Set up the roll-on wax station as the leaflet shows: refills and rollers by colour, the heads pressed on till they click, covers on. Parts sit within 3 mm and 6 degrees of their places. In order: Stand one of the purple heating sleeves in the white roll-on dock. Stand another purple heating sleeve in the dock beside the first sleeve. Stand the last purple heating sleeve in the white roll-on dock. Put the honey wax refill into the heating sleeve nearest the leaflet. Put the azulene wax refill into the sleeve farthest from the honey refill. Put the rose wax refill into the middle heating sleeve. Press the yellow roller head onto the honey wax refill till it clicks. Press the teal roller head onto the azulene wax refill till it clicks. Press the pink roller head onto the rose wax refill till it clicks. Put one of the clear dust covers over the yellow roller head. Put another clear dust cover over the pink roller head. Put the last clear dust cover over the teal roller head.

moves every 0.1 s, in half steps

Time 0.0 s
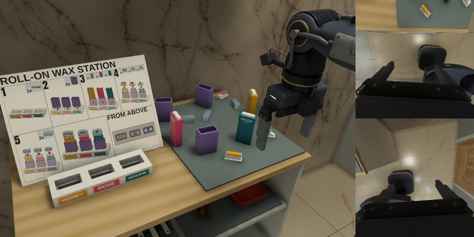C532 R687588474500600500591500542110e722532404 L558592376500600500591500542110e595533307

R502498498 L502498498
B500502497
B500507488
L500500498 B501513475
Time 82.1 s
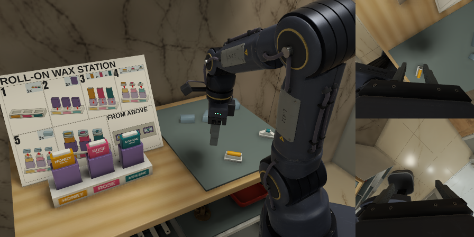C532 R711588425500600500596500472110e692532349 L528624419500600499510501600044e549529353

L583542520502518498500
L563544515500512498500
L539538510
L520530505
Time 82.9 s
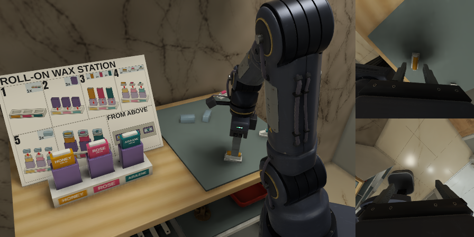C532 R711588425500600500596500472110e692532349 L546637423500600500521500598044e543529362

hold
L500516500
L500530502
L500538502
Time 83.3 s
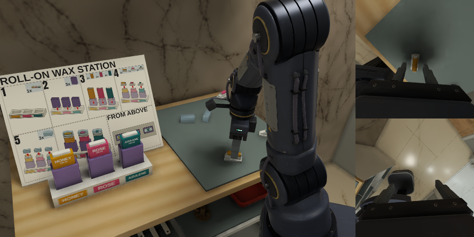C532 R711588425500600500596500472110e692532349 L546640423500600500521500598044e542529365

L500534500
L500526498
L500516498
L500508498
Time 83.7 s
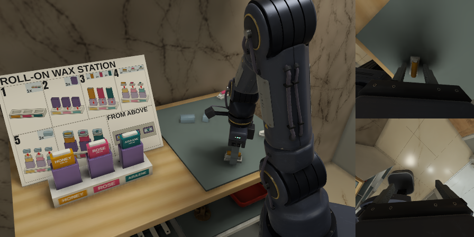C532 R711588425500600500596500472110e692532349 L546646424500600500521500598044e540530371

hold
hold
L500498498502500500460
L500498498502500500460
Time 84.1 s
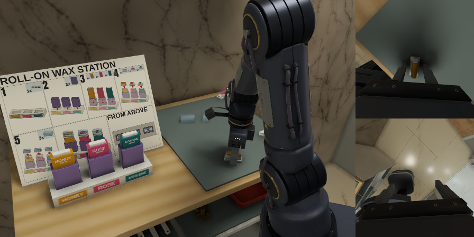C532 R711588425500600500596500472110e692532349 L546646423500600500521500598044e540530371

L500500498500500500460
hold
L498500500500502500465
hold
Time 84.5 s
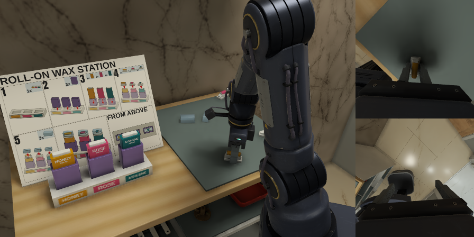C532 R711588425500600500596500472110e692532349 L546646423500600500521500598023e540530371

hold
hold
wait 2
L500486498
L500470498
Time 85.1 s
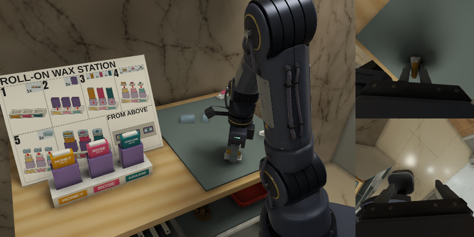C532 R711588425500600500596500472110e692532349 L546645424500600500522500598023e541530370

L500442498500498500500
L496418498500496500500
L480398499500492500500
L462398498500488500500
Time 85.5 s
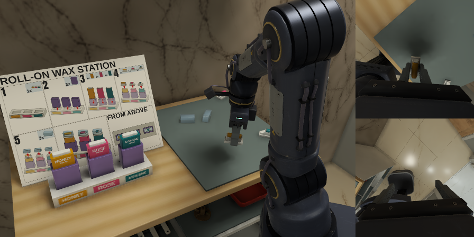C532 R711588425500600500596500472110e692532349 L543627424500600501518499598023e545529357

L436414499500484500500
L414434502498482500500
L396460503498482500500
L388480502498482500500
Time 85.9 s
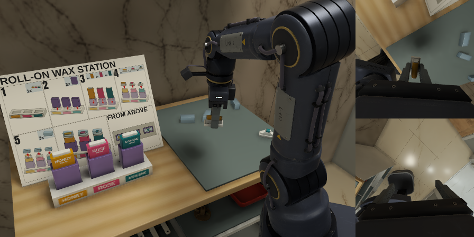C532 R711588425500600500596500472110e692532349 L528615425501600500507500600023e548529354

L382488500500482502500
L382490500500482502500
L382490498500482502500
L384492496500482502500
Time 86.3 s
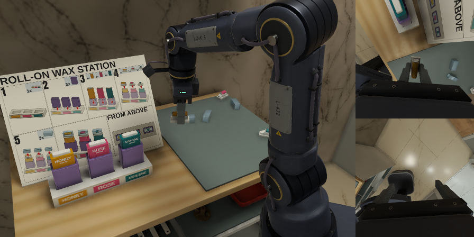C532 R711588425500600500596500472110e692532349 L501613425501600500492500600023e545529364

L381490492500482502500
L385490490500482502500
L385488486500482502500
L385488482500482502500
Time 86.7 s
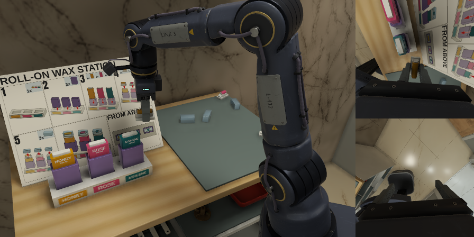C532 R711588425500600500596500472110e692532349 L477611423500600500480500598023e538531377

L389486478500482500500
L386486472500482500500
L390484463500482502500
L394484455500482502500e436546537
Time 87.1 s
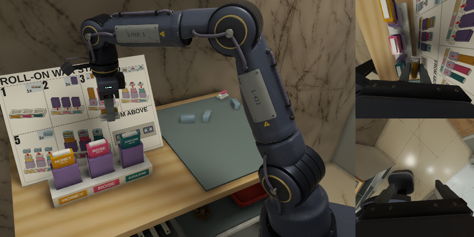C532 R711588425500600500596500472110e692532349 L453607417500600500467500594023e528537391

L401482443500482502500
L410480430500484500500
L428478418502484500500
L443480405502484502500
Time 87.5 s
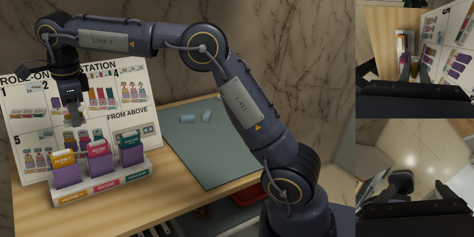C532 R711588425500600500596500472110e692532349 L435604403501600500455500590023e514548394

L465494406500488502500
L482512421500494500500
L491528448500496500500
L497534476
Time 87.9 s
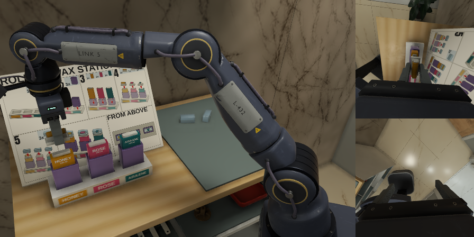C532 R711588425500600500596500472110e692532349 L431607389501600501451500587023e509551390

L502524494
L502508498
hold
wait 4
L504498500
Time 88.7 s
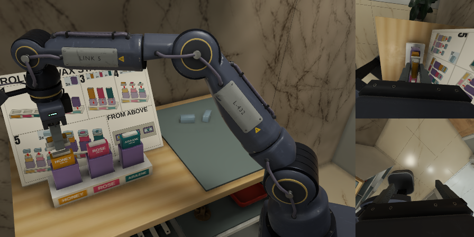C532 R711588425500600500596500472110e692532349 L431609389500600500451500587023e509551390

hold
hold
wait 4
L502506498
L502514498
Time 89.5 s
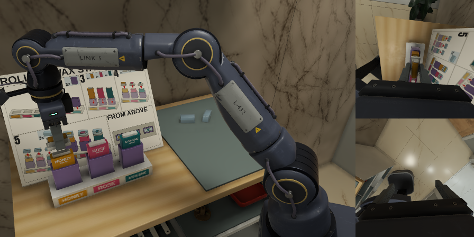C532 R711588425500600500596500472110e692532349 L431610389500600500451500587023e509550390

L502518498
L502518500
L502518500500502500500
L502516498
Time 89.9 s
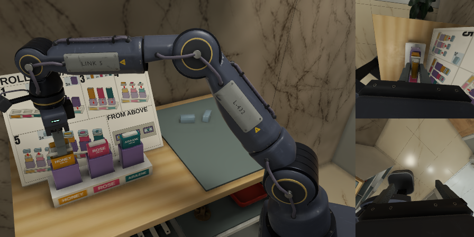C532 R711588425500600500596500472110e692532349 L431614389500600500452500588023e509551391

L502516498
L502520498
L502524498
L500526498
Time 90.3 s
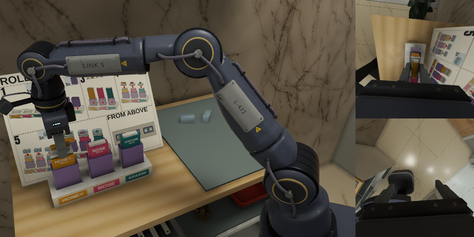C532 R711588425500600500596500472110e692532349 L432616389499600500452499588023e509550391

L500524498
hold
L500510498
L500502498
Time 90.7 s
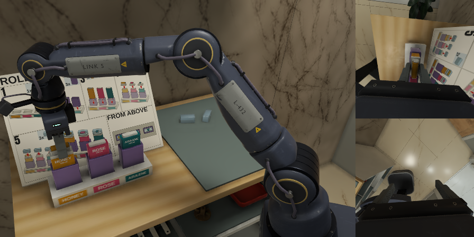C532 R711588425500600500596500472110e692532349 L431616389500600500452500588023e509551391

L502500498
L502500498
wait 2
L502500498500500500521
hold
